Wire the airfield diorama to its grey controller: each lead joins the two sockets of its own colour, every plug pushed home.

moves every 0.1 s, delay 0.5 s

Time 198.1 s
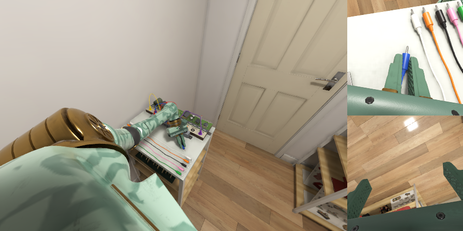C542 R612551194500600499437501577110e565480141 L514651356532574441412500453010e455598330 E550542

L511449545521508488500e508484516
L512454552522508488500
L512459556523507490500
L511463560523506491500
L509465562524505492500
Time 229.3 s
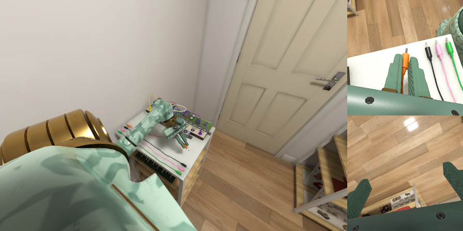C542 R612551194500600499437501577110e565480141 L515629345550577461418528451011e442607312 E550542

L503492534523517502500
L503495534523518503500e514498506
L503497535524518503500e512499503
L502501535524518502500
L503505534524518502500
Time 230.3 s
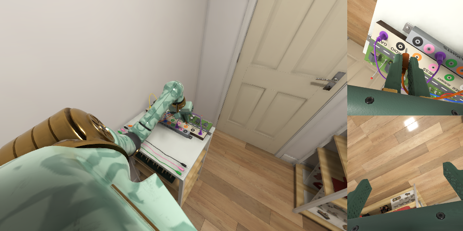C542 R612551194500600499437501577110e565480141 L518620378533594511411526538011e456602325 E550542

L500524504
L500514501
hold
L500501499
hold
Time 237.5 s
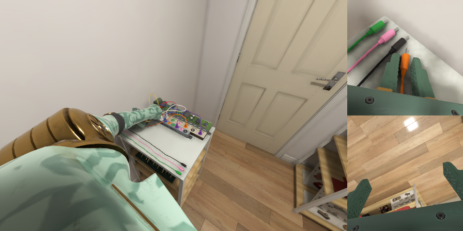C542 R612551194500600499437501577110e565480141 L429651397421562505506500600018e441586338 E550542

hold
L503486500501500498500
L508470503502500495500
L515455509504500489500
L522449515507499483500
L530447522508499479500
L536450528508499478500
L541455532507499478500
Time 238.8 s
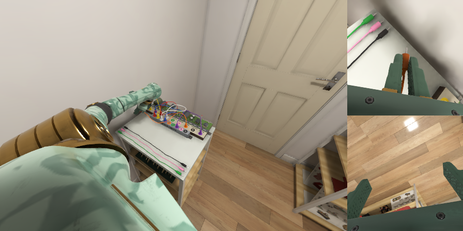C542 R612551194500600499437501577110e565480141 L443625406443581513503486599010e431575341 E550542

L559471528505493479500
L561472524504492480500
L564474518504490480500
L566476512504488481500
L566482502503487482500
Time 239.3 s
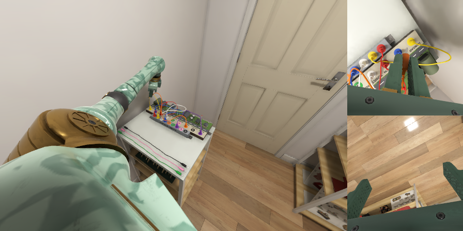C542 R612551194500600499437501577110e565480141 L467605423478596519491478597010e448568349 E550542

L561490491503487483500
L536505479503488486500
L508517469502489488500
L488525465501489488500
L477531461501487487500
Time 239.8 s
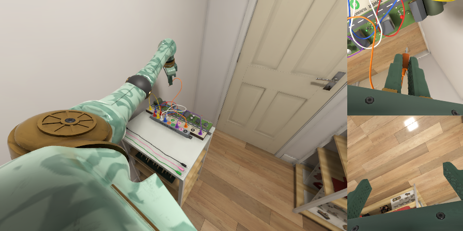C542 R612551194500600499437501577110e565480141 L499591434510597524467480592010e470555354 E550542

L470537460502484487500
L467541460503483487500
L468544462503483487500e452543447
L470547466504485489500e466541442
L474549471503488492500e477535444
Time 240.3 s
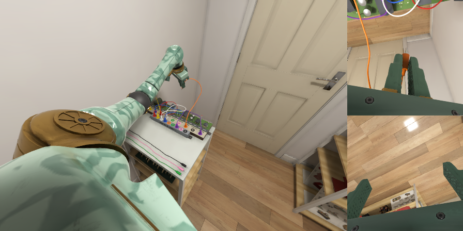C542 R612551194500600499437501577110e565480141 L514594423527591533444487582010e464573349 E550542

L481547478502493496500
L488542485
L493533491
L497524495
L499512498
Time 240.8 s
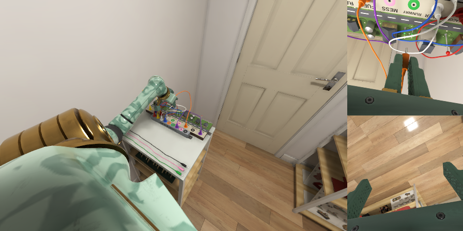C542 R612551194500600499437501577110e565480141 L499615404536581547422499562010e437596326 E550542

hold
L500500500
hold
hold
L500502500
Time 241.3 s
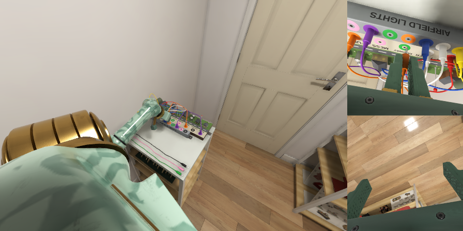C542 R612551194500600499437501577110e565480141 L493634397536579550418501557010e433604311 E550542

L499505500
L499508500
L499508499
L500506499
hold
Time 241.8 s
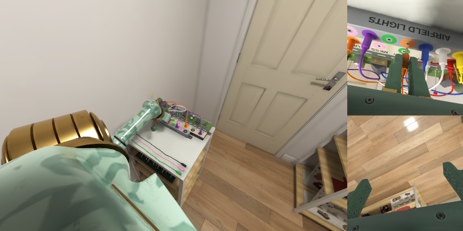C542 R612551194500600499437501577110e565480141 L493635397536579550418501557010e433604310 E550542

hold
hold
L500505500
L500509499
L499513499
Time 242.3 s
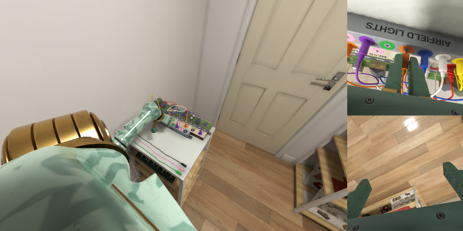C542 R612551194500600499437501577110e565480141 L493638397536578551418501557010e433605310 E550542

L499516499
L499515499
L499511498
L499505499
L499499499497500502510
L500497500498500501508
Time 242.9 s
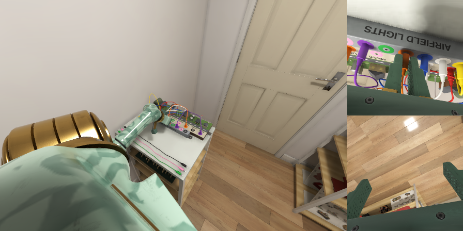C542 R612551194500600499437501577110e565480141 L493641398537578551418501557010e433605309 E550542

hold
hold
hold
hold
hold
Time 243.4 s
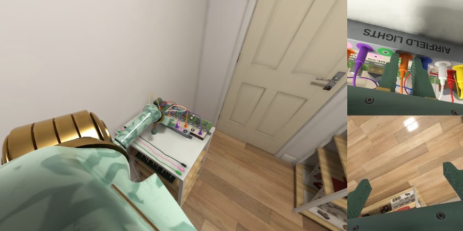C542 R612551194500600499437501577110e565480141 L492641397536578551418501557020e433605308 E550542

hold
L494487492
L489475484499499501500
L486468477494495501500
L487468474489489501500e494497500
L492474472484483501500
L498483471481480501500
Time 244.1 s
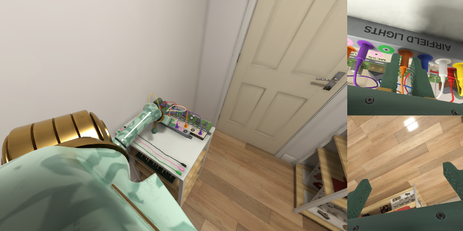C542 R612551194500600499437501577110e565480141 L493640397536578551418501557018e433605309 E550542

L504491469479478500500
L506496468479477499500
L508500467479478498500
L510502468478478497500
L511505468478478496500
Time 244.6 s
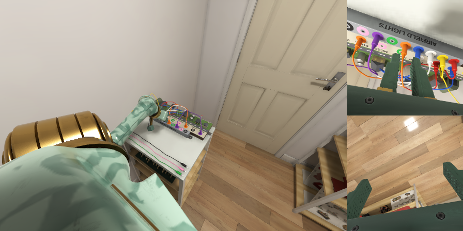C542 R612551194500600499437501577110e565480141 L487626386529585544411507545018e429604308 E550542

L511506468478478495500
L510507467478479493500
L511507468477480491500
L511508468477481490500e495503490
L512509469477482490500e498508484
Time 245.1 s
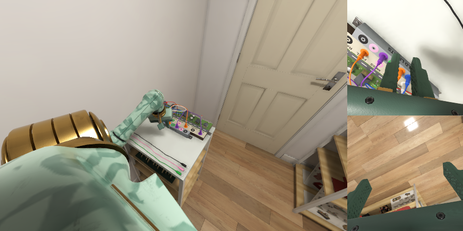C542 R612551194500600499437501577110e565480141 L490625370519596519402519503018e432602314 E550542

L512511471477483489500e500511479
L512513472476484488500e502513477
L512516474476485488500e505514475
L512517477476487488500e508514475
L512519480475488488500e511512477
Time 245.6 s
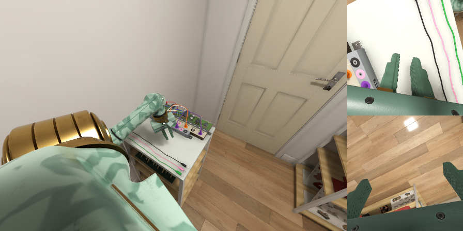C542 R612551194500600499437501577110e565480141 L496628353530595489411523460018e428600314 E550542

L512522483476489488500e513511480
L510521487480491491500e513509485
L508518491486494494500
L505510496493497497500
hold
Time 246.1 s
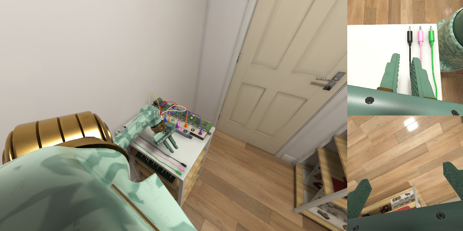C542 R612551194500600499437501577110e565480141 L502636340554576463431515429018e430606302 E550542

hold
hold
L506503497
L512505494
L515506492
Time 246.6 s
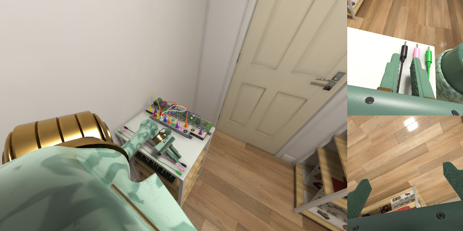C542 R612551194500600499437501577110e565480141 L507645334569553451443500418018e436611296 E550542

L513506492
L509507493
L505508495
L502506498e507503496
L500505500
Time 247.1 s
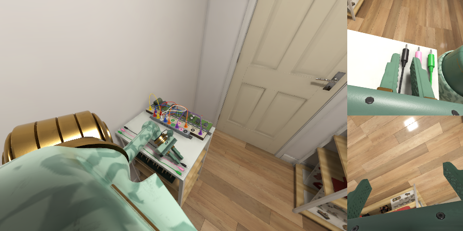C542 R612551194500600499437501577110e565480141 L510647332569553451443500418018e438612295 E550542

L500502500
hold
L500501500500500500482
hold
hold
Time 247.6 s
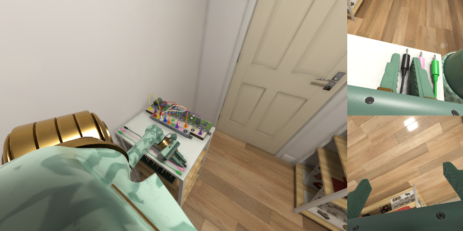C542 R612551194500600499437501577110e565480141 L513650330569553451443500418018e441613293 E550542

hold
hold
hold
L498488502503502500500
L498474504506505499500
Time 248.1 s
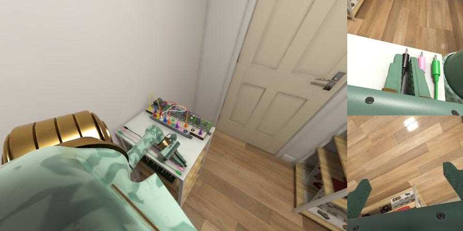C542 R612551194500600499437501577110e565480141 L513650330570553451443500418011e442613293 E550542

L498465507513510498500e489494514
L499464509519514496500e493494516
L501464512523516496500e495493520
L503465515524517496500e498492523
L504468519525516497500
L505470522525516497500
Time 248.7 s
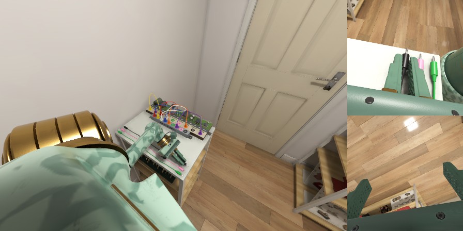C542 R612551194500600499437501577110e565480141 L513645331568555452441504420011e439612294 E550542

L507472524525515498500
L509474526525515499500e513492525
L510477529526514499500
L510479530526514500500
L511481532526514502500
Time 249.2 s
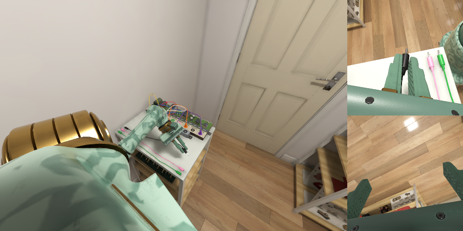C542 R612551194500600499437501577110e565480141 L514628337560569459423535447011e438609305 E550542

L511483533525515503500e524494519
L512487534525515503500
L513491535525515504500
L513498536525515505500
L512506535525515506500
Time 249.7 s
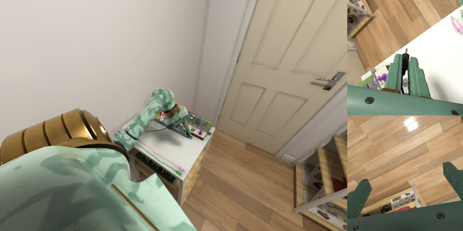C542 R612551194500600499437501577110e565480141 L518615351553583480415552490011e444604318 E550542

L511517530525515506500
L509526525525515506500
L506533519524516507500
L503536514522516507500
L502539509516512505500
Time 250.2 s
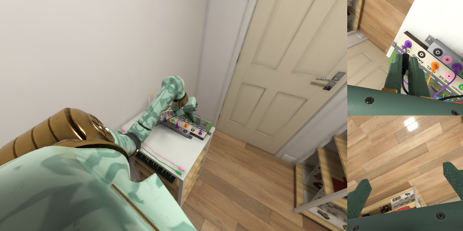C542 R612551194500600499437501577110e565480141 L525609369545589505415540535011e458602325 E550542

L501541505509506502500
L501535502
L500526500
L499514499500500500500
hold
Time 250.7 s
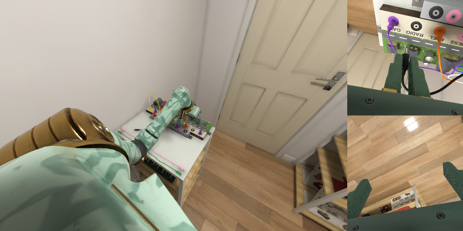C542 R612551194500600499437501577110e565480141 L529622382539586531427509568011e461606319 E550542

L499501500
L500500500
L500500500
L500502500
L500506500
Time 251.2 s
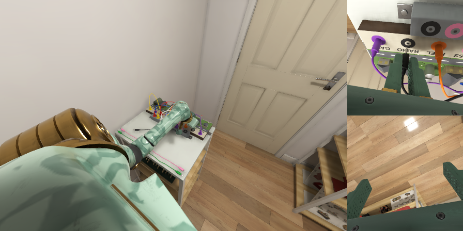C542 R612551194500600499437501577110e565480141 L530637383540584536431501572011e457608315 E550542

L500509500
L499509500
L499505500
hold
hold
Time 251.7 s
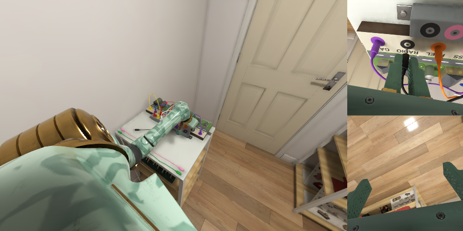C542 R612551194500600499437501577110e565480141 L530637384539585536431501572011e457608315 E550542

L500506499
L499510499
L499514499
L499517499
L499516499
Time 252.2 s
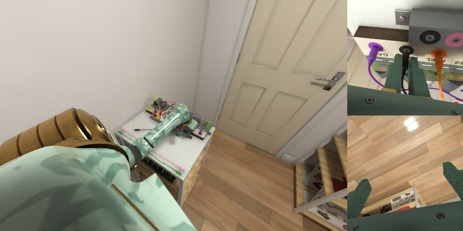C542 R612551194500600499437501577110e565480141 L530640384540584536431501572011e457608314 E550542

L499511499
L499505499
L499499499497500502510
L500497500498500502508
hold
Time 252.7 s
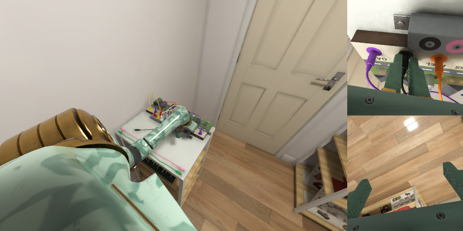C542 R612551194500600499437501577110e565480141 L530643384541583537431501572011e457609314 E550542

hold
hold
hold
L494487495
L488473489e491502494
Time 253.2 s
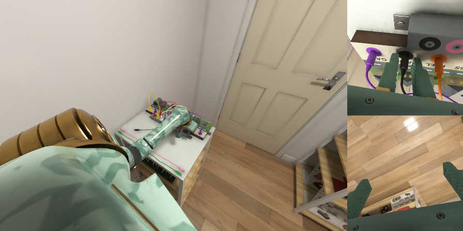C542 R611551194500600499437501577110e565480141 L530642383539584536431501572020e457609313 E550542

L480461484
L476454481499501501500
L470455482495504509500
L465460485492508518500
L457471494491511524500e485472541
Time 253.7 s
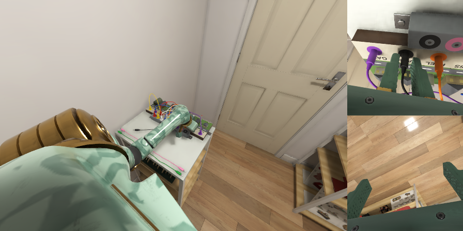C542 R612551194500600499437501577110e564480141 L529641383539585536431501572019e456608314 E550542

L450483502491511525500e463455548
L445495507490511525500e451442548
L443503509489511526500e456439540
L444509511489511526500e472450528
L447512512489510525500e484460520
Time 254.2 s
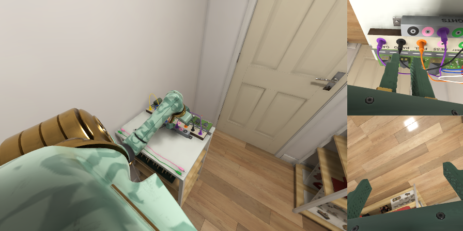C542 R612551194500600499437501577110e565480141 L516620374531590529435497576019e451606318 E550542

L450515512490510524500e492469515
L450517513490511524500e499478512
L452519514490511525500e505487509
L454522513490511525500e510496507
L457525513491511524500e514507503
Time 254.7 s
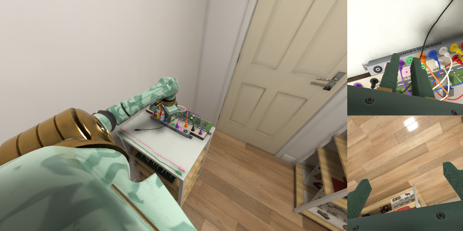C542 R612551194500600499437501577110e565480141 L490617377491599511456486589019e433581338 E550542

L461530511491511524500e519515500
L470532509492510522500e524520498
L479531507493509519500e527523496
L489526504496507513500e524521494
L496521501498505508500
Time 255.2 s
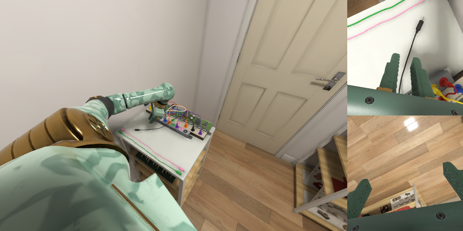C542 R612551194500600499437501577110e565480141 L464627384451587500480489597019e432571344 E550542

L500512500499503504500
hold
hold
hold
L492503499
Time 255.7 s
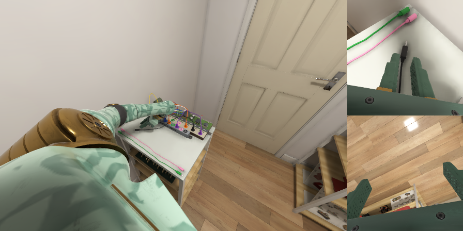C542 R612551194500600499437501577110e564480141 L450643389423564499497499600019e444580342 E550542

L485506498
L482507498
L484507499
L488507499
L493507500
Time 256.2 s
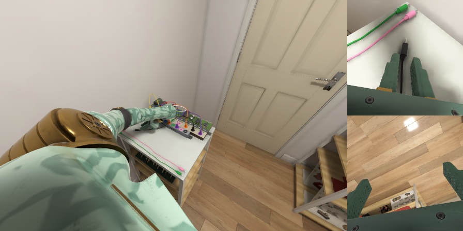C542 R612551194500600499437501577110e565480141 L450646389421561500500500600019e447583341 E550542

L497506500
L499505500
hold
hold
hold
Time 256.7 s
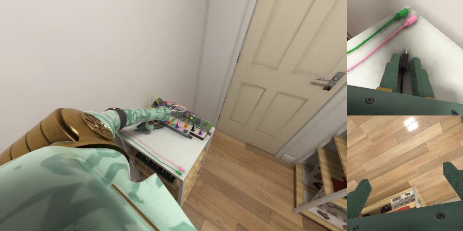C542 R612551194500600499437501577110e565480141 L442649389421561500500500600019e443582341 E550542

L500502499500500499482
hold
hold
hold
hold
hold
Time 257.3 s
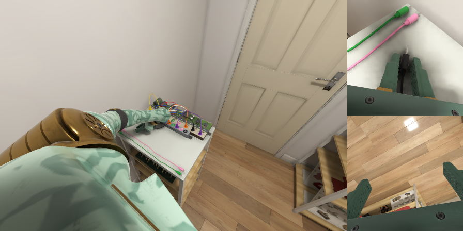C542 R612551194500600499437501577110e565480141 L441651389421561500500500600018e443583340 E550542

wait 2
L504487501500500498500
L508471503501500495500
L514455509502500489500
L522449514503500483500
L529447521504499480500
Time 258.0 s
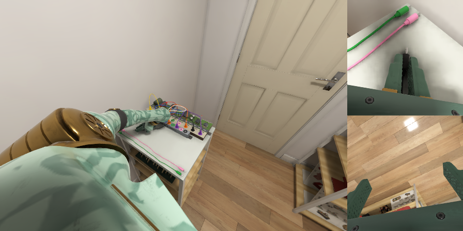C542 R612551194500600499437501577110e565480141 L441651389421561501500499600010e443583340 E550542

L535449525504499479500
L540453529503498478500
L544456530503498478500
L546459531503497479500
L549462531503496479500
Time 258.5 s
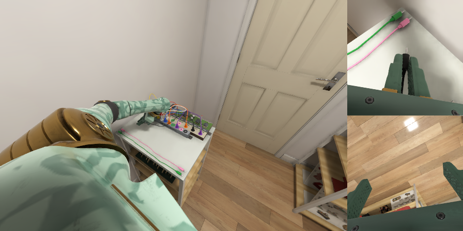C542 R612551194500600499437501577110e565480141 L447636392431572503501496600010e435574343 E550542

L552465530502495479500
L555467528503494480500
L559469525503493481500
L561472522503491482500
L564474518504490483500
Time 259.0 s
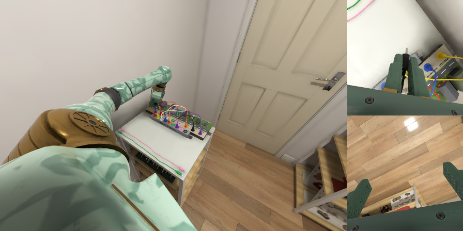C542 R612551194500600499437501577110e565480141 L468612406463593506495492600010e441565349 E550542

L566477513504489484500
L567481506504488485500
L567486499505486485500
L560496487505486486500
L550506475505486487500
